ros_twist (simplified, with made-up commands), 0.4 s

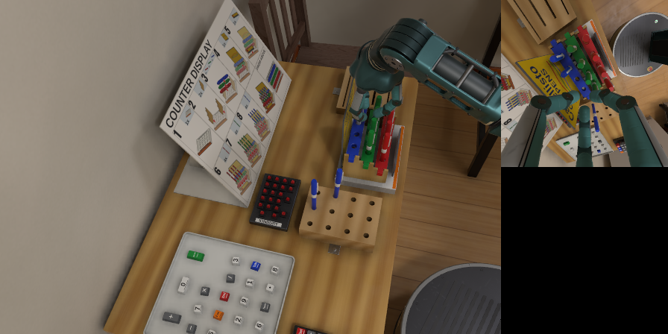R 499 -35 199, 3 1 -100, -76 65 -2, 19, tips 0 -18 152, 15 9 152, -16 9 152. Base. Camera 261 578 936, 40 -41 -82, -81 -58 -11

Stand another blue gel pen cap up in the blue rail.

twist: {linear: {x: -0.029, y: 0.214, z: -0.010}, angular: {x: -0.03, y: 0.05, z: -0.01}}
gripper: {position: 0.019}
thumb: {thumb_x: 0.000, thumb_y: 0.000, thumb_z: 0.000}
index: {index_x: 0.000, index_y: 0.000, index_z: 0.000}
middle: {middle_x: 0.000, middle_y: 0.000, middle_z: 0.000}
cmd_vel: {linear: {x: 0.000, y: 0.000}, angular: {z: 0.000}}
